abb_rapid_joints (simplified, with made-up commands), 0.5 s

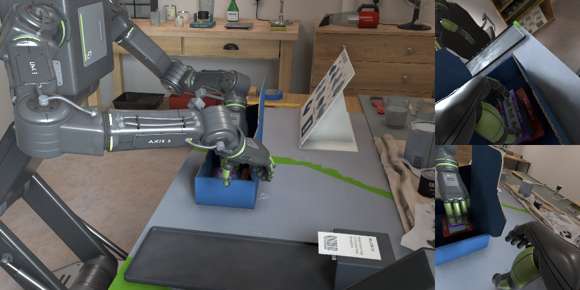R joints 52 57 -61 87 106 -50 -22, 506 -225 866, -15 34 -93, 77 63 11, 66, tips 15 7 125, 21 88 126, 4 88 125, -12 88 121, -28 88 109. L joints 40 20 -49 87 68 -74 -46, 448 14 790, 0 0 -100, -2 100 0, 62, tips 15 -8 125, 21 -85 125, 4 -84 125, -13 -85 122, -28 -88 110. Torso joints 411. Base. Camera 567 -1153 1324, -12 92 -38, 99 13 0
T_ROB_R: MoveAbsJ [52.3,57.4,-61.3,87.5,105.8,-49.5,-21.7], v10, fine, tool0;
T_ROB_R: g_MoveTo 65.9;
T_ROB_R: Set_thumb [15.1,7.1,124.6];
T_ROB_R: Set_index [20.8,87.7,125.5];
T_ROB_R: Set_middle [4.0,88.3,125.3];
T_ROB_R: Set_ring [-12.4,87.7,121.5];
T_ROB_R: Set_little [-27.7,88.4,108.9];
T_ROB_L: MoveAbsJ [39.6,20.1,-48.7,87.5,67.5,-74.2,-45.5], v10, fine, tool0;
T_ROB_L: g_MoveTo 61.6;
T_ROB_L: Set_thumb [15.2,-8.1,124.5];
T_ROB_L: Set_index [21.0,-84.8,125.0];
T_ROB_L: Set_middle [4.2,-84.4,124.8];
T_ROB_L: Set_ring [-12.8,-85.4,121.5];
T_ROB_L: Set_little [-27.7,-87.6,109.6];
Set_torso [411.1];
Set_base [0.0,0.0,0.0];

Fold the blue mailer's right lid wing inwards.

T_ROB_R: MoveAbsJ [55.2,49.5,-59.7,72.9,111.7,-57.7,-23.8], v150, fine, tool0;
T_ROB_R: g_MoveTo 50.2;
T_ROB_R: Set_thumb [15.0,15.9,124.5];
T_ROB_R: Set_index [20.8,78.1,125.7];
T_ROB_R: Set_middle [4.0,80.3,125.4];
T_ROB_R: Set_ring [-12.3,78.9,121.5];
T_ROB_R: Set_little [-27.7,80.3,109.2];
T_ROB_L: MoveAbsJ [39.5,20.0,-48.9,87.0,67.4,-74.0,-45.7], v10, fine, tool0;
T_ROB_L: g_MoveTo 62.7;
T_ROB_L: Set_thumb [15.1,-7.8,124.6];
T_ROB_L: Set_index [21.0,-85.8,126.0];
T_ROB_L: Set_middle [4.1,-85.9,125.5];
T_ROB_L: Set_ring [-12.8,-85.5,121.6];
T_ROB_L: Set_little [-27.7,-87.0,109.7];
Set_base [-0.1,0.0,0.0];
